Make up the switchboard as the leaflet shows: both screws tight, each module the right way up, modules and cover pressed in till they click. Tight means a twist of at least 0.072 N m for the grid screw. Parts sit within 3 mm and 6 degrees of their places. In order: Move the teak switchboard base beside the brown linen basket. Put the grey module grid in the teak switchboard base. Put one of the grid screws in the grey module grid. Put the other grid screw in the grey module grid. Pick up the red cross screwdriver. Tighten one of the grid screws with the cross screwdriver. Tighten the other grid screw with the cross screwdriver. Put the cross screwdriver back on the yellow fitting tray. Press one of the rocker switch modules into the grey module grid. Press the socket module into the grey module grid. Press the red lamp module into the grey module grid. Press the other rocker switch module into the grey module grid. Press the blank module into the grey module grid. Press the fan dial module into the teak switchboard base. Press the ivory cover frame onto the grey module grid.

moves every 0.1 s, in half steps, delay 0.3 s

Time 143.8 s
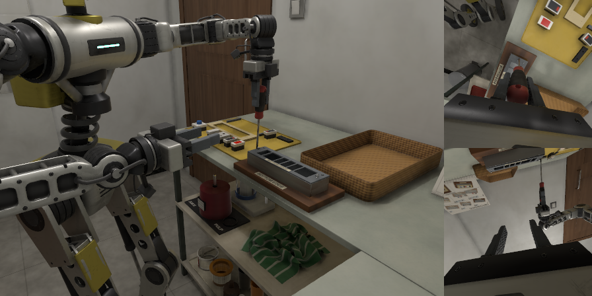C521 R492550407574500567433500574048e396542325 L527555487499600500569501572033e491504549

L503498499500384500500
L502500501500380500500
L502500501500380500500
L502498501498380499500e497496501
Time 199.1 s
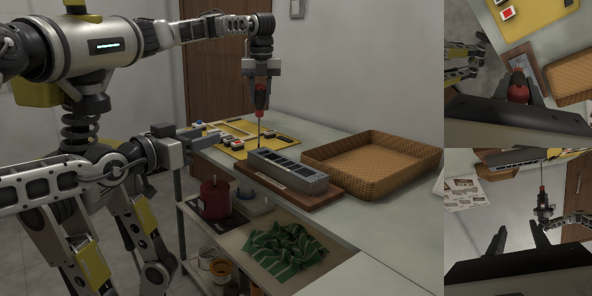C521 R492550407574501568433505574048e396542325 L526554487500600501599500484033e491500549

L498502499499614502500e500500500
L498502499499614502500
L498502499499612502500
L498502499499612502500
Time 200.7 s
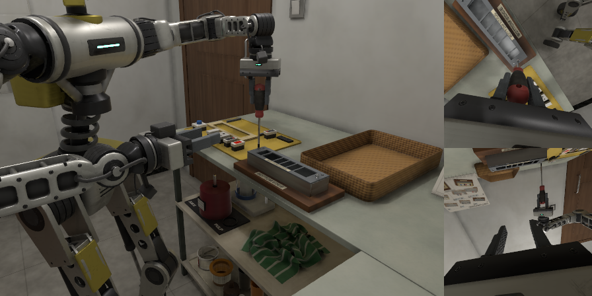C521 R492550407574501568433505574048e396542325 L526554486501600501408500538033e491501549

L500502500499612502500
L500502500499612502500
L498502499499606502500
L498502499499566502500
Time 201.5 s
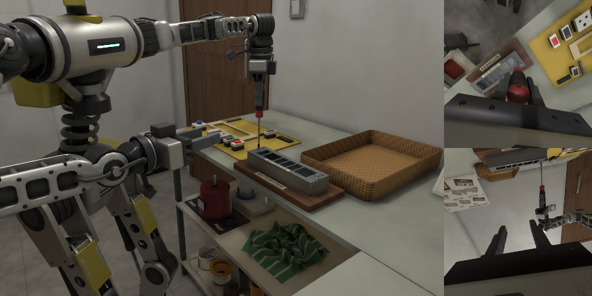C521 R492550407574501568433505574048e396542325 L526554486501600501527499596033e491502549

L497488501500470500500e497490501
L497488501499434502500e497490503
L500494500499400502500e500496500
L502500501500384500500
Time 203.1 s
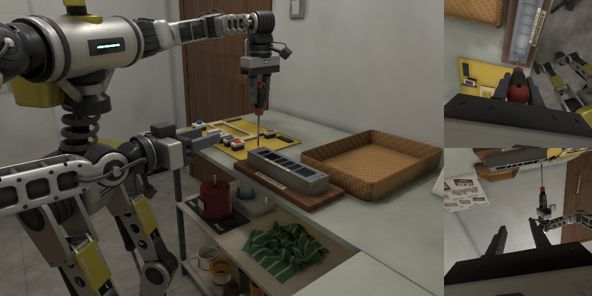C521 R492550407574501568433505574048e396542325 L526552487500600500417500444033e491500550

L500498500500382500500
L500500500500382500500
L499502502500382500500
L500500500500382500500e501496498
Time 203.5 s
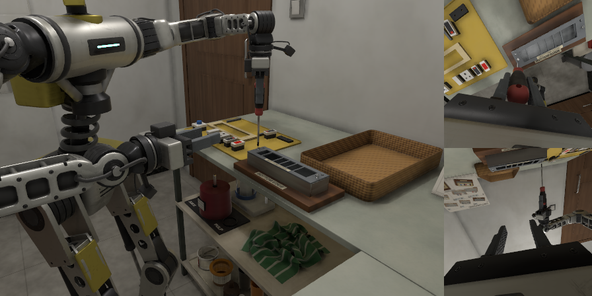C521 R492550407574501568433505574048e396542325 L526552487500600500501500400033e491500549

L500498500500382500500
L500500500500382500500
L500504500500390500500
L500506500500430500500
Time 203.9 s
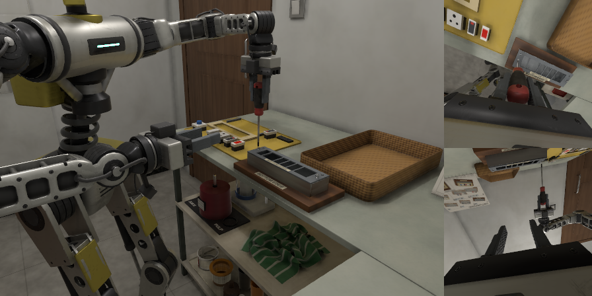C521 R492550407574501568433505574048e396542325 L526552487500600500578500437033e491500550

L500508500
L500508500
L500506500
hold
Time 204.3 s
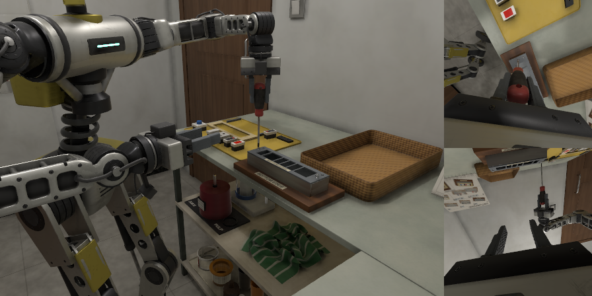C521 R492550407574501568433505574048e396542325 L526553487500600500600500496033e491500550

hold
L498506499501550503500e500494500
L498506499501600503500
L498504499499620502500
L499504502499622502500
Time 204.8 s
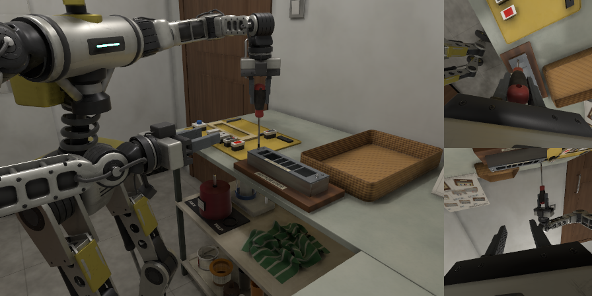C521 R492550407574501568433505574048e396542325 L526554487501600500600499496033e491500550

L499504502499622502500
L500504500499620502500e501496498
L498504499499622502500
L498504499500622500500
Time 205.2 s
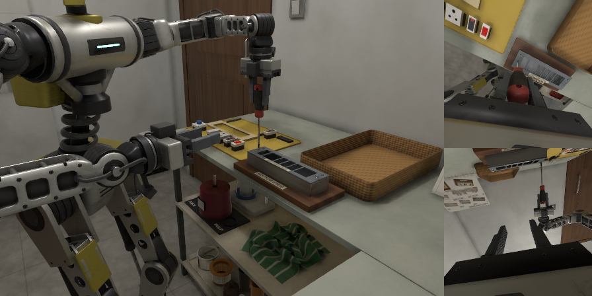C521 R492550407574501568433505574048e396542325 L526554487500600500566500425033e491500550

L498504499500622500500
L500504500499622502500
L500504500499622502500
L498504499499622502500e501498498
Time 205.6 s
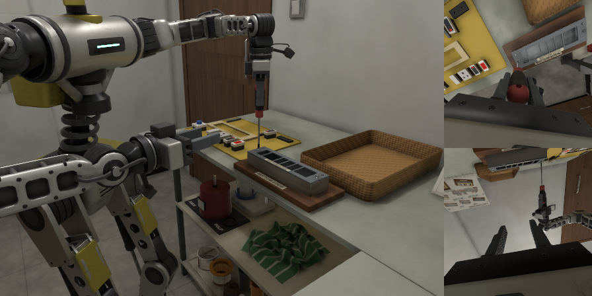C521 R492550407574501568433505574048e396542325 L526554487501600500483500401033e491500550

L498504499499622502500
L498504499499622502500
L497504501499622502500
L497504501499622502500e497498503
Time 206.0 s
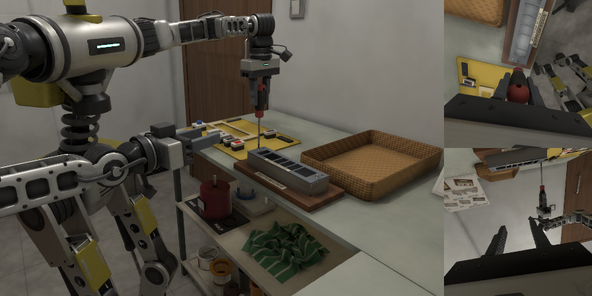C521 R492550407574501568433505574048e396542325 L526554487501600500412501452033e491501549

L500504500499620502500
L500504500501620503500
L498504499501622503500
L498504499499622502500
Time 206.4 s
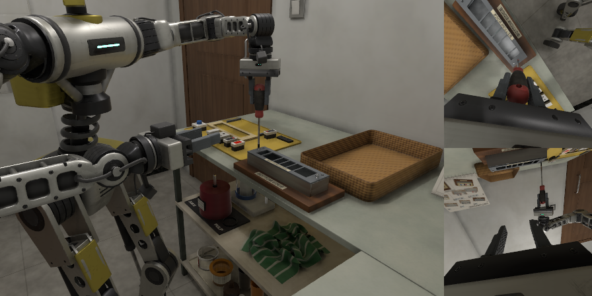C521 R492550407574501568433505574048e396542325 L526554487501600500408501539033e491501550

L497504501499622502500e501500498
L499504502499612502500
L498496499
L498490499501498503500
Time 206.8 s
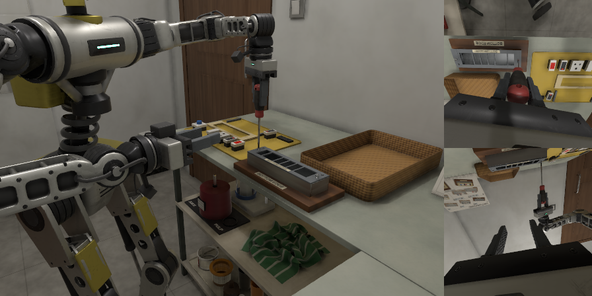C521 R492550407574501568433505574048e396542325 L526554487501600500473500596033e491501550

L498488499501442503500
L500494500500402500500
L502498501500386500500e497492503
L500500500500382500500
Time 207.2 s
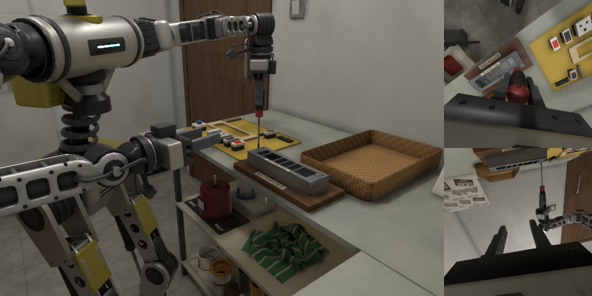C521 R492550407574501568433505574048e396542325 L526553487500600500517500599033e491501549

L500498500501382498500
L500500500500382500500
L500500500500382500500
L500500500500382500500
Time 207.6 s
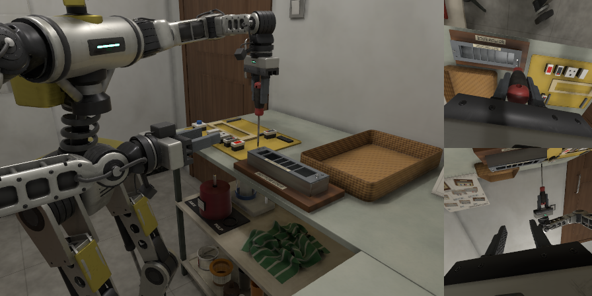C521 R492550407574501568433505574048e396542325 L526552487499600500441500581033e491500549

L500500500500382500500e501496498
L500500500500382500500
L500500500502382501500
L500500500502382501500e501494498
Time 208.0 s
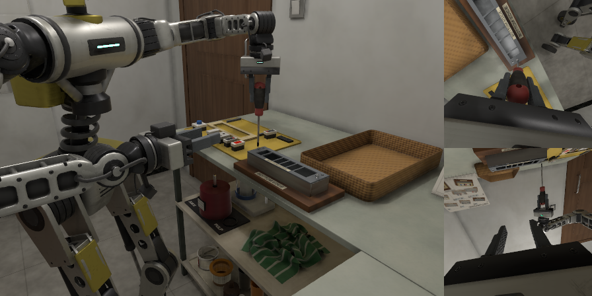C521 R492550407574501568433505574048e396542325 L526552487500600500400500506033e491501550

L500498500500384500500
L500498500501384498500
L500500500500382500500
L500500500500382500500
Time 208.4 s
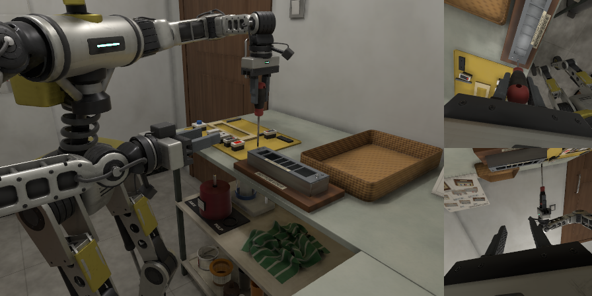C521 R492550407574501568433505574048e396542325 L526553487499600500424499435033e491500549

L500500500502382501500e500494500
L500500500502382501500
L500498500500382500500
L500500500500382500500
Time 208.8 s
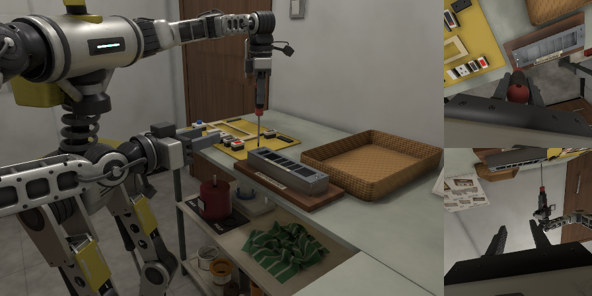C521 R492550407574501568433505574048e396542325 L526552487500600500512500401033e491500550

L500502500500382500500e501496498
L500504500500390500500
L500508500500430500500
L500512500
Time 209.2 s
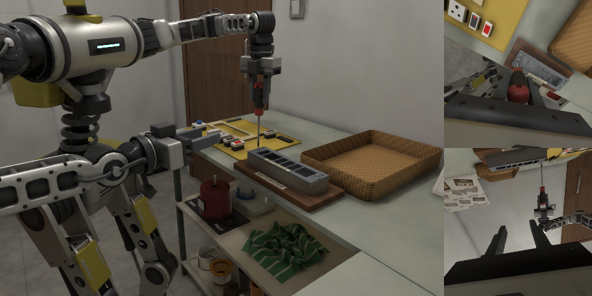C521 R492550407574501568433505574048e396542325 L526553487500600500584500446033e491500549

L500508500
hold
hold
L497504501499550502500
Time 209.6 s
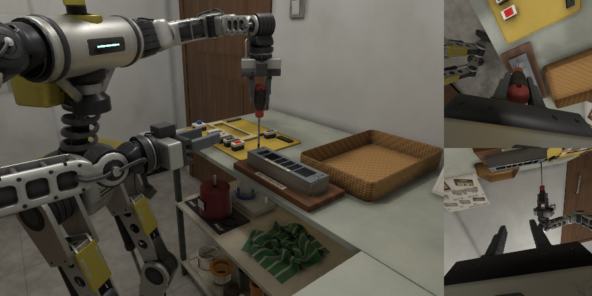C521 R492550407574501568433505574048e396542325 L526554487500600500600500497033e491499549

L497504501499600502500
L498504499499620502500e500498500
L498504499499622502500
L498504499499622502500
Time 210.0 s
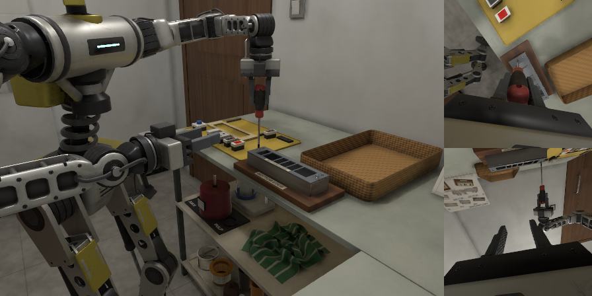C521 R492550407574501568433505574048e396542325 L526554487500600500599500483033e491500550

L497504501499622502500
L497504501499622502500
L498504499499624502500e500500500
L498506499499624502500
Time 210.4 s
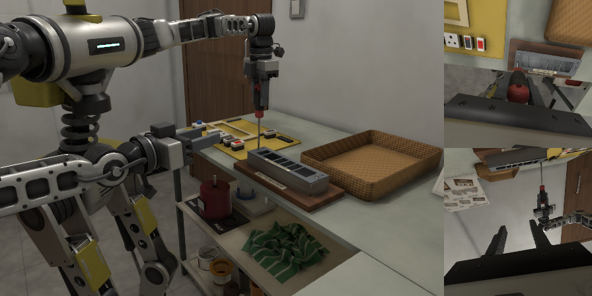C521 R492550407574501568433505574048e396542325 L526554487500600500539500408033e491500549

L498506499499622502500
L497506501499622502500
L497506501499622502500e501500498
L498506499499622502500
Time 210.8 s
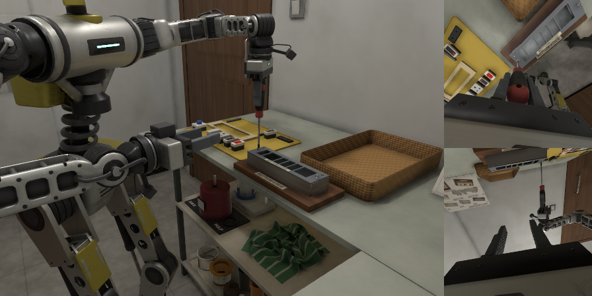C521 R492550407574501568433505574048e396542325 L526554487500600500452500412033e491500549

L498506499499622502500
L498506499499624502500
L497506501499624502500e497498501
L498506499501622503500
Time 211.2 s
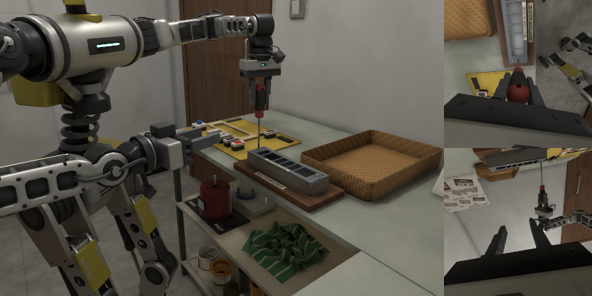C521 R492550407574501568433505574048e396541325 L526554487501600500402501483033e491500550

L498506499501622503500
L499506502500622504500
L499506502499622504500
L497506501499622502500e501500498
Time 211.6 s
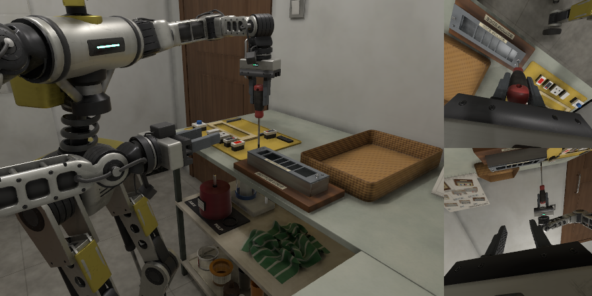C521 R492550407574501568433505574048e396542325 L526554487501600500418501558033e491500550

L497504501501614503500
L497498501
L496490500501500503500
L496488500501442503500
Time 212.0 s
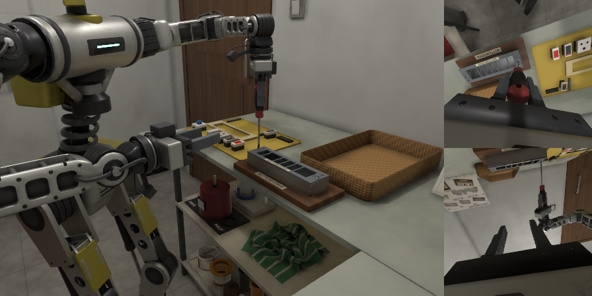C521 R492550407574501568433505574048e396542325 L526554487501600500505500600033e491501550

L498494499501402503500
L501500498500386500500e501494498
L500500500501382498500
L500498500501382498500
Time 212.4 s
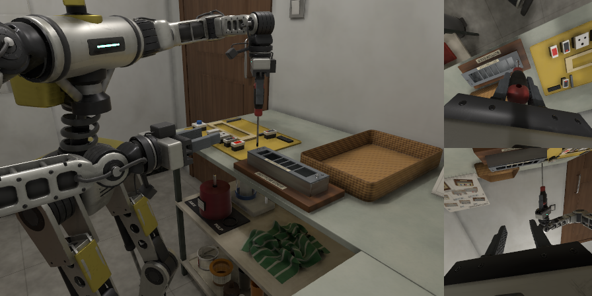C521 R492550407574501568433505574048e396542325 L526553487499600500492499600033e491501550

L500500500500382500500
L502500501500382500500e497494503
L500500500500382500500
L500498500500382500500
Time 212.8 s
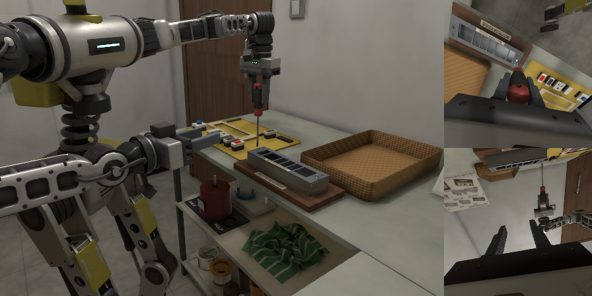C521 R492550407574501568433505574048e396542325 L526553487500600501425499566033e491500549

L500500500500382500500
L500500500500382500500
L500500500502382501500e500494500
L500500500502382501500
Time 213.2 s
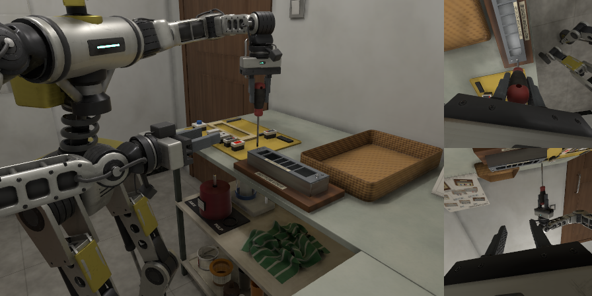C521 R492550407574501568433505574048e396542325 L526553487499600500404499473033e491500550

L500498500501382498500
L500500500501382498500
L500500500502382501500
L500500500502382501500e500492500
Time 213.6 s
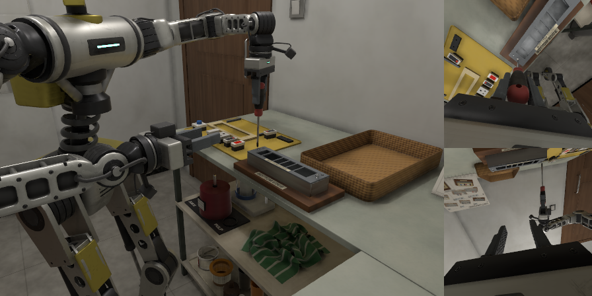C521 R492550407574501568433505574048e396542325 L526553487499600500459500409033e491499549

L500498500500382500500
L500498500500382500500
L500500500500382500500
L500502500500384500500
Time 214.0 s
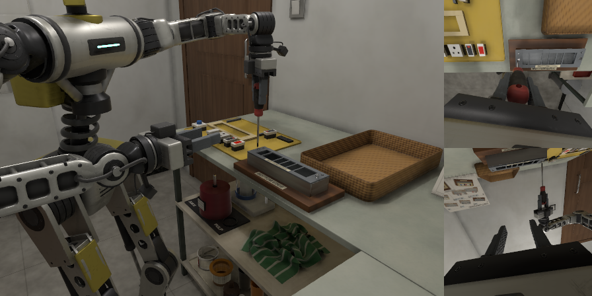C521 R492550407574501568433505574048e396542325 L526553487500600500545501411033e491499549

L500504500500392500500
L500508500500430500500e501496498
L500512500
L500510500500496500500
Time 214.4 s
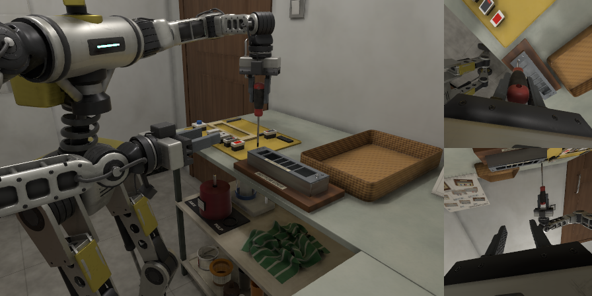C521 R492550407574501568433505574048e396542325 L526553487500600500597500476033e491499550

hold
hold
L500504500
L500500500
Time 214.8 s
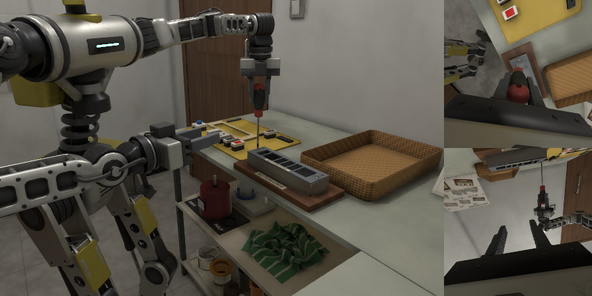C521 R492550407574501568433505574048e396541325 L526554487500600500600500497033e491499550

L504498500
L507500498
L504502500
L502504501
L500508500
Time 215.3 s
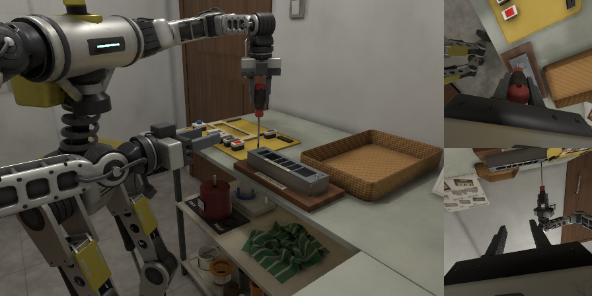C521 R492550407574501568433505574048e396542325 L526553487500600500600500497033e491499549

L500508500
L500508500
L502506501500500500500
hold
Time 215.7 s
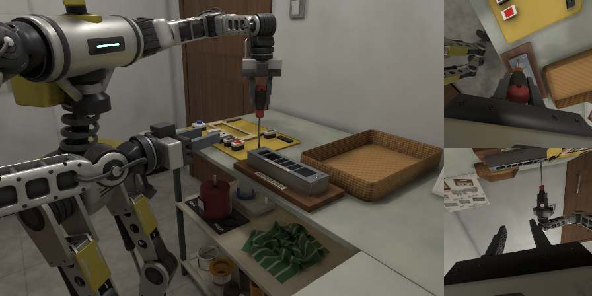C521 R492550407574501568433505574048e396542325 L527554487499600500600501497033e491499549

hold
L500506500500550500500
L500506500498600499500
L500506500498620499500
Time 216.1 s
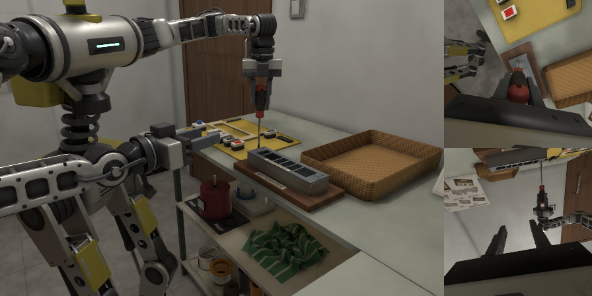C521 R492550407574501568433505574048e396542325 L527554487499600500600501497033e491499549

L500508500498622499500e497498501
L500508500498622499500
L500508500500622500500
L502508501500622500500
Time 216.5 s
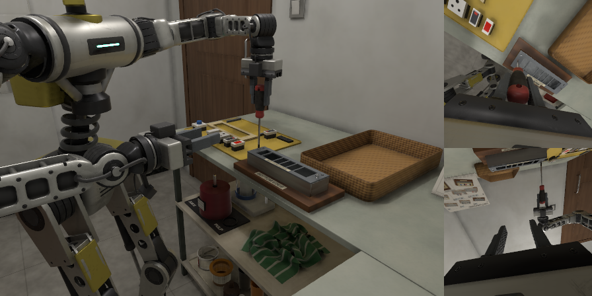C521 R492550407574501568433505574048e396542325 L527554487499600500575501434033e491500549

L502508501498622499500
L502508501498622499500e500502500
L500508500498622499500e497498503
L500508500498622499500e497500503
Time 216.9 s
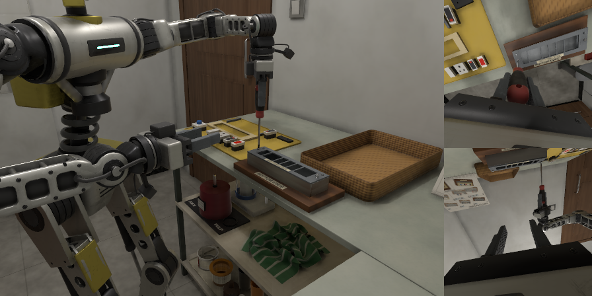C521 R492550407574501568433505574048e396542325 L527554487499600501495501400033e491500549

L500508500500622500500e500502500
L502508501499622502500
L502508501497622501500
L500508500498622499500
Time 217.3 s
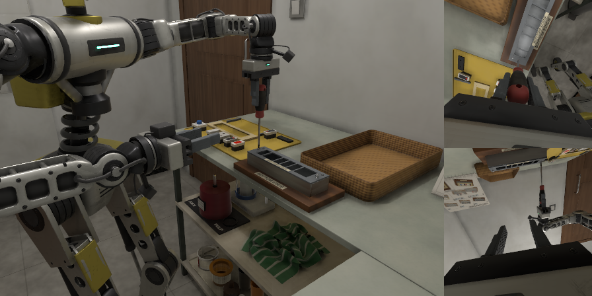C521 R492550407574501568433505574048e396542325 L527554487500600500419500442033e491500549

L500508500498622499500
L500508500498622499500
L500508500500622500500e500500500
L500508500500622500500e501496498
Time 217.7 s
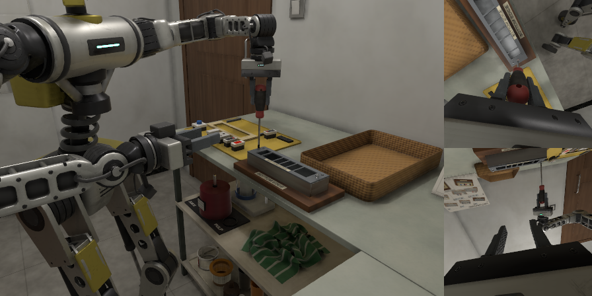C521 R492550407574501568433505574048e396542325 L527554487500600500404499528033e491500549

L502508501499622502500e500498500
L502508501497622501500e500504500
L500506500498612499500e497502503
L500500500
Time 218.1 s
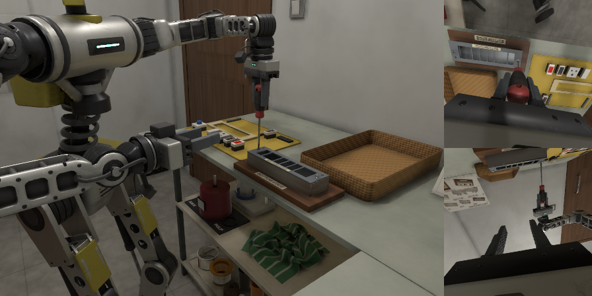C521 R492550407574501568433505574048e396542325 L527554487500600501452499588033e491500549

L500492500500500500500
L500490500500442500500
L500494500500402500500
L500500500500386500500
